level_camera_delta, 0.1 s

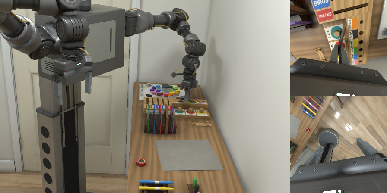R -198 427 990, 0 100 0, -59 0 -81, 110. L 266 737 1724, 0 100 0, 41 0 91, 7. Base. Camera 833, 2 39 92, 100 -5 0

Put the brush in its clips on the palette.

R500500499 L478500553500518500493
